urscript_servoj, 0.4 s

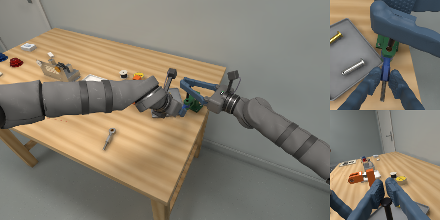R joints 30 42 -42 93 134 -15 104, 675 -144 959, 71 70 -2, 70 -71 0, 3. L joints 80 13 -102 85 -139 50 -149, 627 -119 869, 45 -45 -77, -71 -71 0, 15. Camera 136 -12 1384, 70 -8 -71, -11 -99 0
servoj([0.5198, 0.7388, -0.7260, 1.6204, 2.3396, -0.2685, 1.8092]) # right
rq_move(248) # right
servoj([1.3997, 0.2277, -1.7736, 1.4875, -2.4315, 0.8710, -2.5974]) # left
rq_move(225) # left

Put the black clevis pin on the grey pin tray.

servoj([0.5552, 0.7589, -0.7866, 1.6379, 2.3100, -0.1961, 1.8383]) # right
rq_move(255) # right
servoj([1.4096, 0.3358, -1.7866, 1.6675, -2.5342, 0.9232, -2.5054]) # left
rq_move(255) # left
